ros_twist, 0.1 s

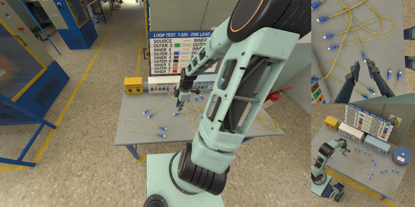R 422 -58 97, 0 0 -100, -100 -8 0, 27. Base. Camera -5 131 701, 61 -3 -79, -5 -100 0

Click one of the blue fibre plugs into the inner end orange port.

twist: {linear: {x: -0.011, y: -0.009, z: -0.160}, angular: {x: 0.00, y: -0.01, z: 0.05}}
gripper: {position: 0.027}
cmd_vel: {linear: {x: 0.000, y: 0.000}, angular: {z: 0.00}}
